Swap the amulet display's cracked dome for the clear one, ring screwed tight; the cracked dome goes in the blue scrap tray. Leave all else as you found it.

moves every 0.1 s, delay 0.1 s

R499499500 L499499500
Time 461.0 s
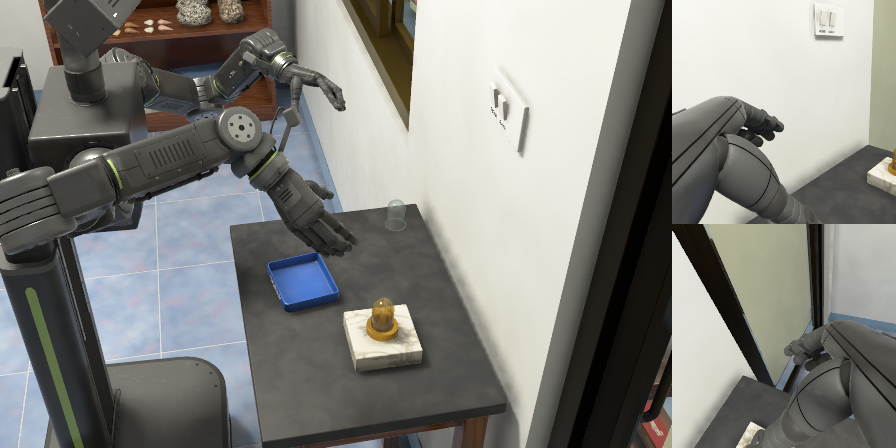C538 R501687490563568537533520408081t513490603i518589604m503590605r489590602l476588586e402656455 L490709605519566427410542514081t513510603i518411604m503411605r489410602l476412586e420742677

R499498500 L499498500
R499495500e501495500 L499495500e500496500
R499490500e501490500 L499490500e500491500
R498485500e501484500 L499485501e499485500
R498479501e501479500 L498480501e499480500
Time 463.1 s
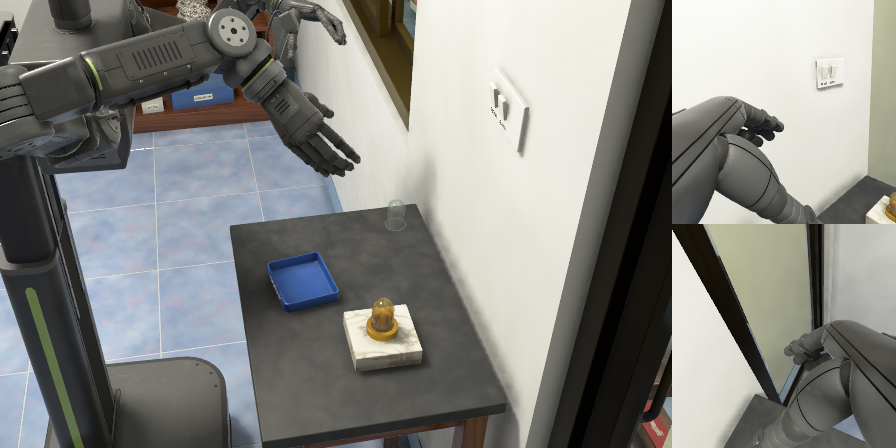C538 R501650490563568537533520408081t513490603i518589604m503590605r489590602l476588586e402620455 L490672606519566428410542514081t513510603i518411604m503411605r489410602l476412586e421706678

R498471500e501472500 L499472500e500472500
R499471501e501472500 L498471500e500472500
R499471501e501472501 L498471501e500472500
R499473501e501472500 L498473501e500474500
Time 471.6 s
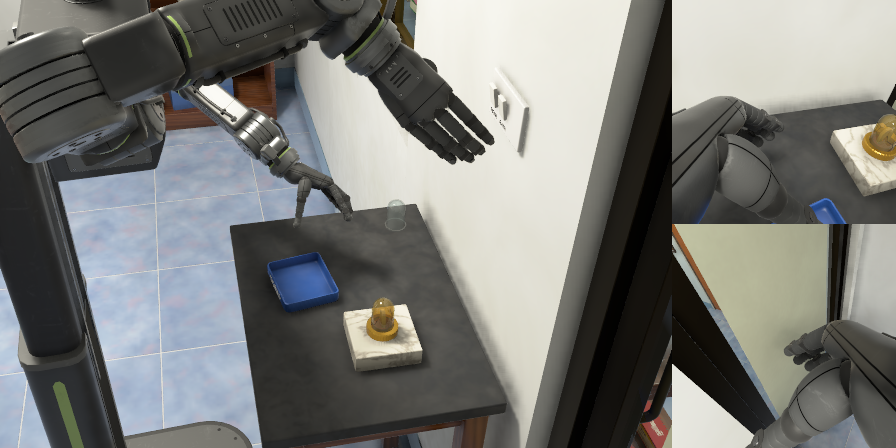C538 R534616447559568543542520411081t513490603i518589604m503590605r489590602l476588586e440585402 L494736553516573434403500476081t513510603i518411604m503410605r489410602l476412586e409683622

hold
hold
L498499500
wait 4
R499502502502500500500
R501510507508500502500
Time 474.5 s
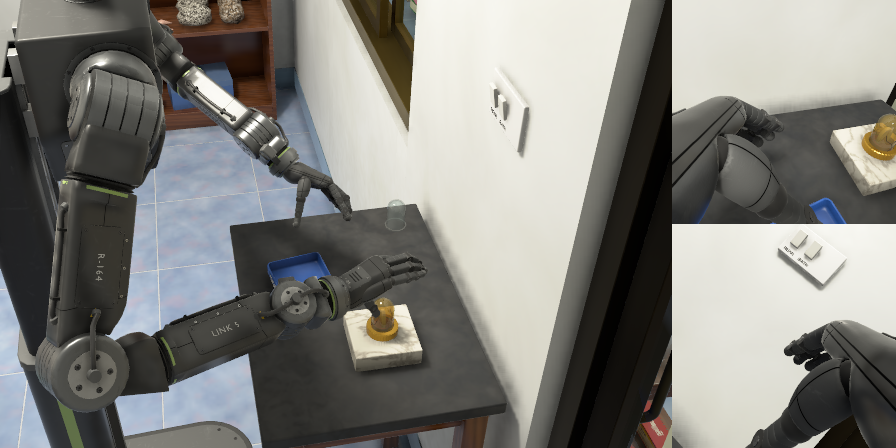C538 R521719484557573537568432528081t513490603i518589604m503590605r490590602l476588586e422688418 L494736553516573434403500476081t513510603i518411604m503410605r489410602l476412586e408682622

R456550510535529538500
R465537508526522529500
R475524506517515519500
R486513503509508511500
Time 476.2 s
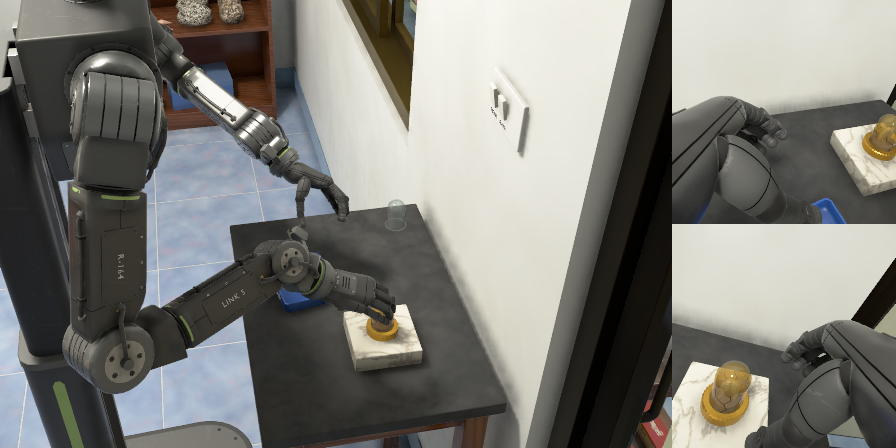C538 R513739498519594529598484485067t513500605i518579605m503581605r490581602l476582589e425698435 L494736553516573434403500476062t513497605i518423606m503421605r490423602l476421590e409683622

R518501523480497513500i500501500 Lt500502500m500501500
R516503521480498513500
R513508517484503510500t500499500
R510513513489509507500e516506542
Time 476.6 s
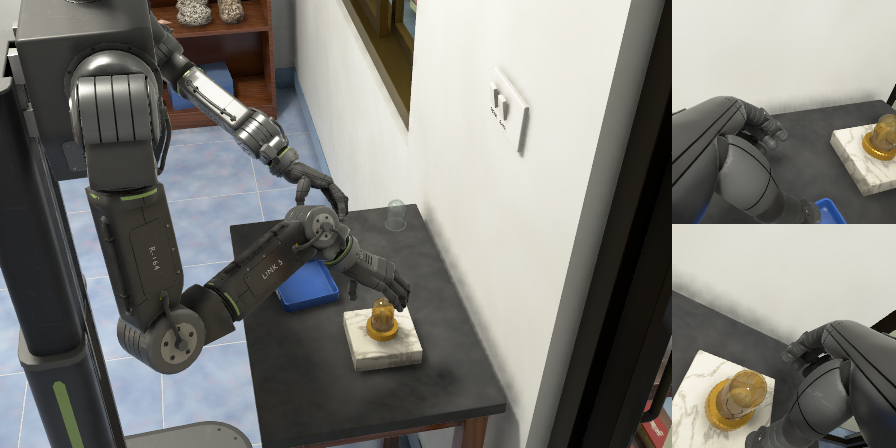C538 R518740504505600507599496490068t513500604i518580605m503580605r490580602l476581589e439702446 L494736553516573434403500476062t513497605i518424605m503423605r490423602l476421590e408683622

R506519508495516504500e501506542
R503525504498520502500e494505540
R500529502499523501500e494503535
R499531500500524500500e496501532
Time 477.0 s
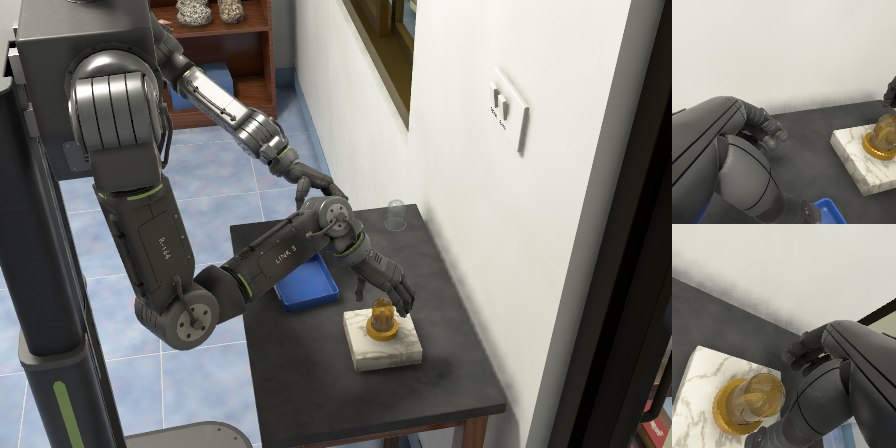C538 R520746507500600500596500473069t513499604i518580605m503580605r490580602l476581589e443704459 L494736553516573434403500476062t513498605i518424605m503423605r490423602l476421590e408683622

R499530500500523499500
R499528499500522499500
R499525499500520499500
R499521499500518500500e508498518
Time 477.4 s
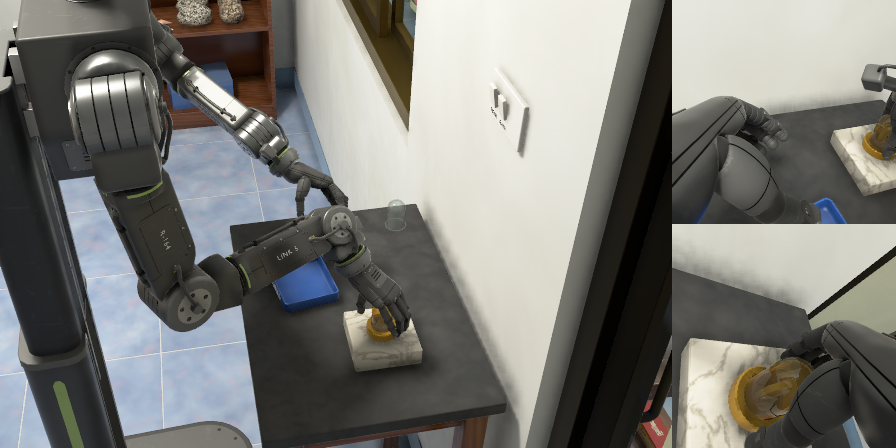C538 R520756507500600500586500449069t513499604i518580605m503580605r490580602l476581589e442704469 L494736553516573434403500476062t513498605i518424605m503423605r490423602l476421590e408682622

R499514499500513500500e509498510
hold
R499502499
hold
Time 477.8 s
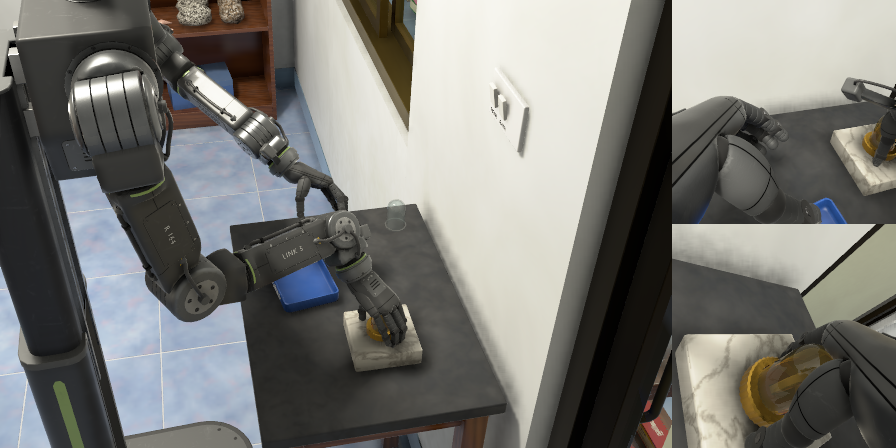C538 R520761507500600500578500438069t513499604i518580605m503580605r490580602l476581589e444704473 L494736553516573434403500476062t513498605i518424605m503423605r490423602l476421590e408682622

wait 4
R499499498 L500500498
hold
hold
hold
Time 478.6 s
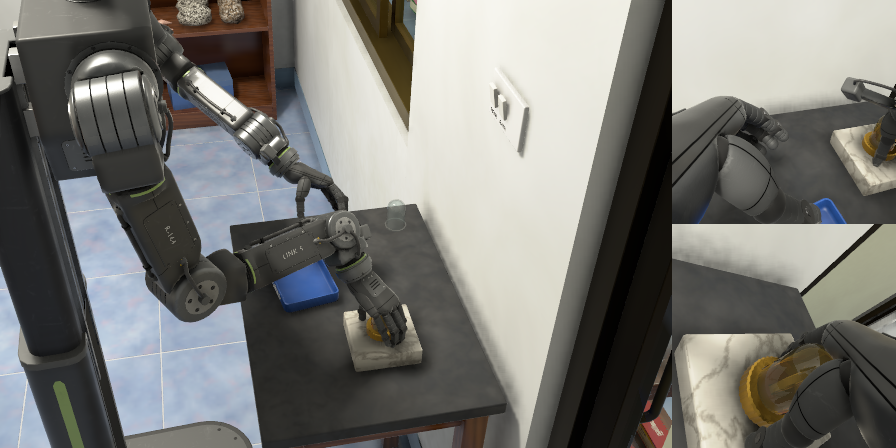C538 R520761507500600500578500437069t513499604i518580605m503580605r490580602l476581589e444704473 L494736553516573434403500476062t513498605i518424605m503423605r490423602l476421590e409683622

L499499499
hold
Rt500503500i500498500m500497500r500497500
R500500500t500505500i500495500m500495500r500495500l501498501
R501500501500499500500m500495500r500495500
Rt500505500i500495500m500495500r500495500l500498501
Rt500505500i500495500m500495500r500495500l500496501
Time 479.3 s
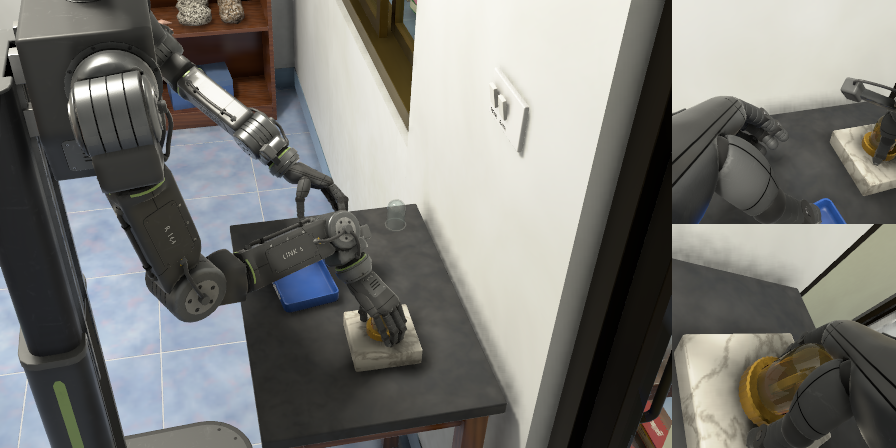C538 R520761507500600500578500438061t513503605i518576605m503576605r490576602l477579590e444704473 L494736553516573434403500476062t513498605i518424605m503423605r490423602l476421590e408683622

R500500500500499500500t500505500i500495500m500495500r500495500l500496501
Rt500504500i501500500m500495500r500495500l500496501
Rt500506500i500497500m500499500r500496500l500493501
R499499499500498500500t501519498i500490500m500496499
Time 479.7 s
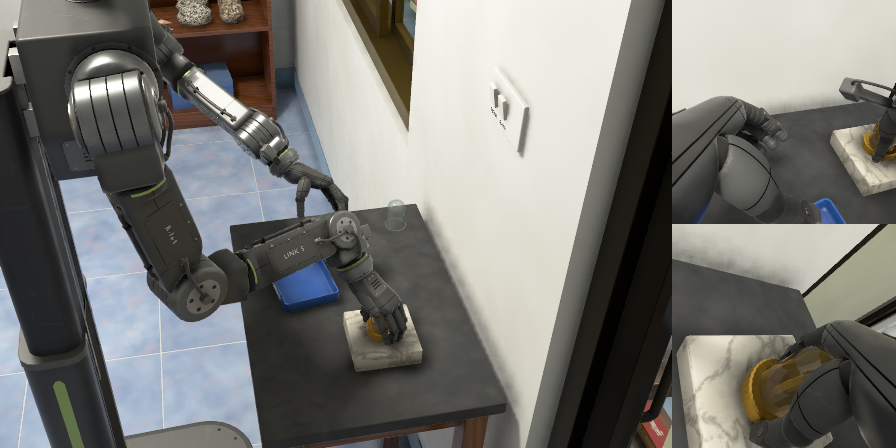C538 R521761507500600500579500438053t513506604i518573605m503572605r490570602l477575591e444704473 L494736553516573434403500476062t513498605i518424605m503423605r490423602l476421590e408683622

R499499499500491500500t502532494i499483499m500492499l500496500
R499499499500482500500t502534492i499481498m500490498
R500499499500475499500t502534491i499479497m501488498r500498500l500499500
R500499499501471499500t499534491m501488498r500497500l500498500
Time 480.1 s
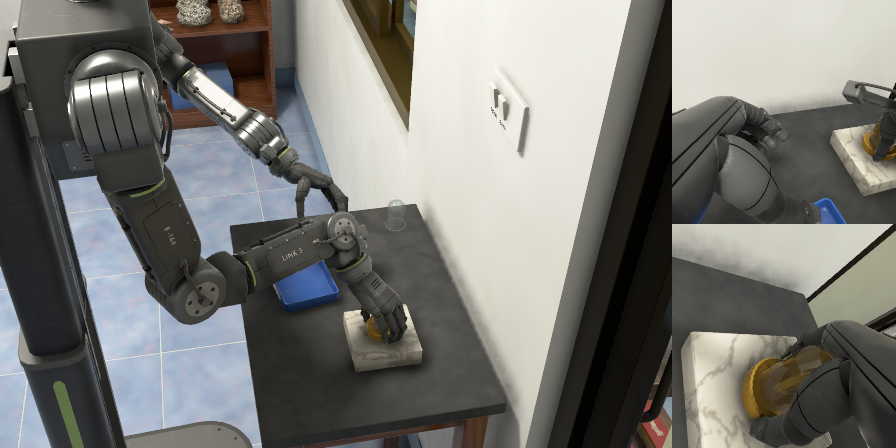C538 R520761507500600499583500445050t515510605i517572605m503571605r490568602l477569592e444704471 L494736553516573434403500476062t513498605i518424605m503423605r490423602l476421590e408683622

R500499499501469500500
R501499500500468500500t495534491
R501499501500468500500
R500499501500469500500t494534490e510495465
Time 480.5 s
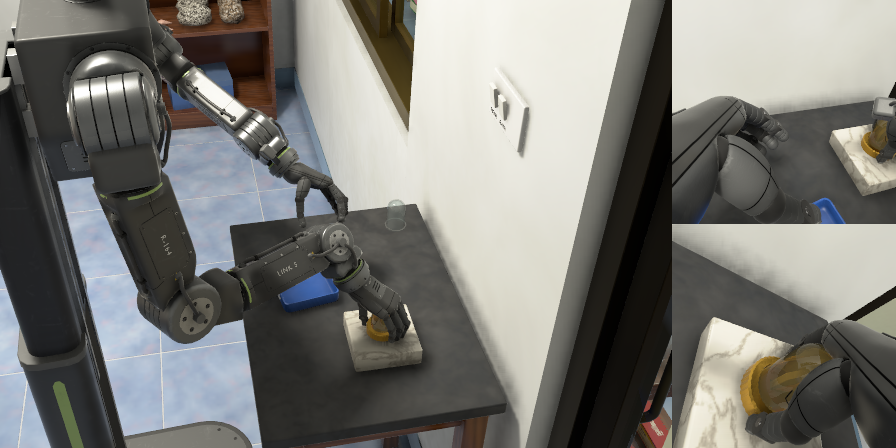C538 R520761507500600499597500474049t518510605i516572605m502570605r490565602l477567592e443704461 L494736553516573434403500476062t513498605i518424605m503423605r490423602l476421590e409683622

R500499500501477500500
hold
Rm502488498r500495499
hold
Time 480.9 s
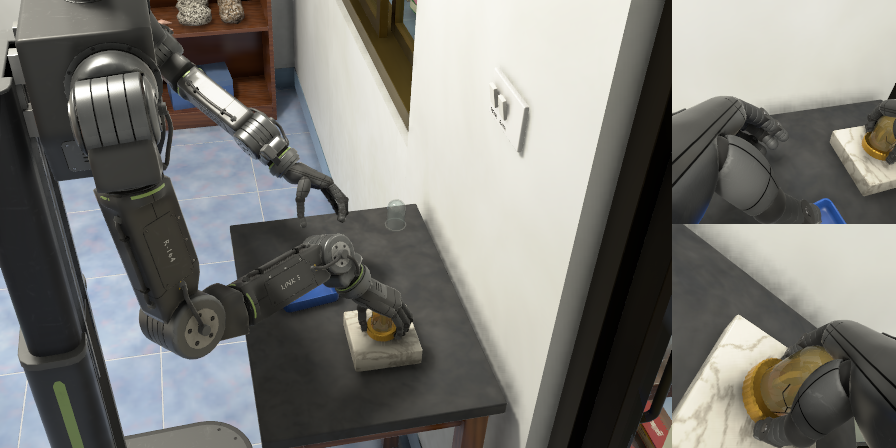C538 R521761507500600499600500501050t511510604i517572605m503571605r490565602l477567592e446703453 L494736553516573434403500476062t513498605i518424605m503423605r490423602l476421590e409683622

hold
R500499500500481500500t502534491i500479497r500499500
R500499500500463500500
R500499500500448500500
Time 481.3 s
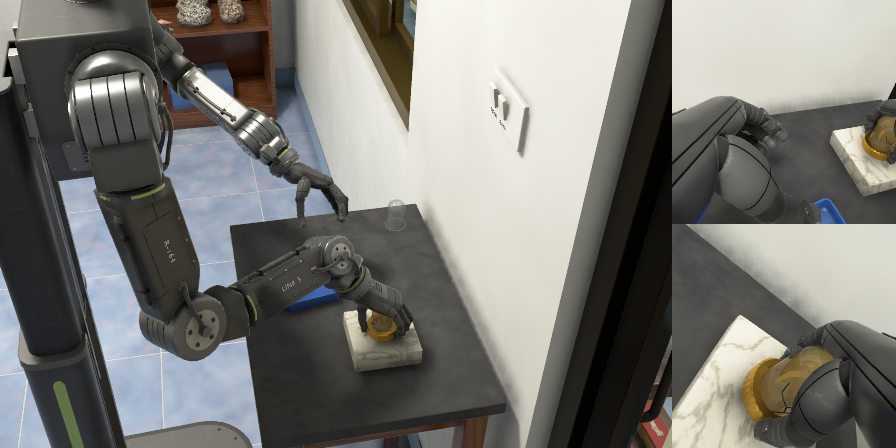C538 R521761507500600500600500506050t510509604i518572605m504571605r489564602l477567592e446703451 L494736553516573434403500476062t513498605i518424605m503423605r490423602l476421590e409683622

R499499500500442500500t505535491i499480497
R499499500501440501500
R499499500501440501500
R499499499501441502500t508535491m500488498
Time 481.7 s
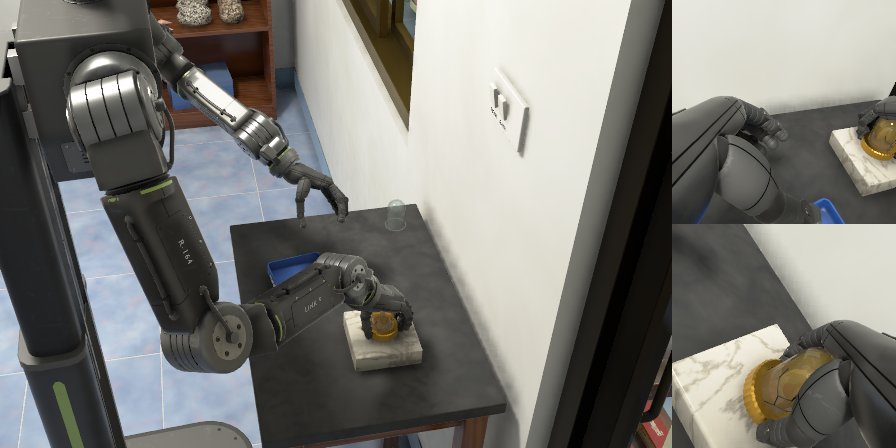C538 R521761507501600499578500562049t508509604i518571605m504571605r489564602l477567592e459694437 L494736552516573434403500476062t513498605i518424605m503423605r490423602l476421590e409683622

R499499498500442501500
R500499498500442501500
R500499498500442501500
R499499499501441501500
